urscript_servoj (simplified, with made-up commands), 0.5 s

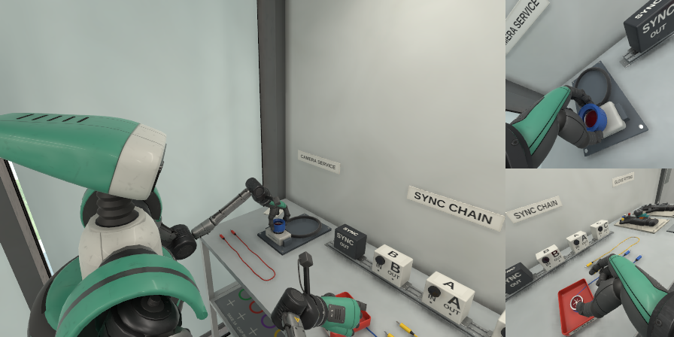R joints 63 68 -82 135 7 -67 148, 486 -156 134, 55 54 -64, 70 -71 1, 42, tips 15 8 124, 15 85 126, 7 44 74, -10 40 66, -22 39 59. L joints 30 20 -2 97 13 -86 14, 574 309 82, -1 -1 -100, -98 -20 1, 51, tips 17 -13 125, 24 -78 125, 6 -79 125, -9 -40 59, -21 -41 53. Torso joints 296. Base. Camera 66 -548 714, 40 85 -36, 90 -44 -4
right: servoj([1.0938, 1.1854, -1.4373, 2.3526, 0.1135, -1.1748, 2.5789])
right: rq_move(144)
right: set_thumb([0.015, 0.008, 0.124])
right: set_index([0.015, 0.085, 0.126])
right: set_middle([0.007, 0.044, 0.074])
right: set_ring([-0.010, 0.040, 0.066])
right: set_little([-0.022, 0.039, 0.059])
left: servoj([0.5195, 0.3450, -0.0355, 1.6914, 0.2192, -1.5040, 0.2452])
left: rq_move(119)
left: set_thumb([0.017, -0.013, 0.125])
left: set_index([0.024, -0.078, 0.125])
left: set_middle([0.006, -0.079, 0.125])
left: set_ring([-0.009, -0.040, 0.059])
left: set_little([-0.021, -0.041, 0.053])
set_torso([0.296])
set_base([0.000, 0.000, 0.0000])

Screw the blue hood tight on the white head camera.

right: servoj([1.0940, 1.1831, -1.4373, 2.3513, 0.1139, -1.1764, 2.5782])
right: set_index([0.015, 0.086, 0.126])
right: set_little([-0.021, 0.039, 0.059])
left: servoj([0.7551, 0.5113, -0.0820, 1.2456, 1.0358, -1.5896, -0.9627])
left: rq_move(158)
left: set_thumb([0.014, -0.030, 0.122])
left: set_index([0.023, -0.069, 0.124])
left: set_middle([0.006, -0.068, 0.123])
left: set_ring([-0.010, -0.041, 0.057])
left: set_little([-0.021, -0.042, 0.051])
set_base([0.000, 0.000, 0.0002])
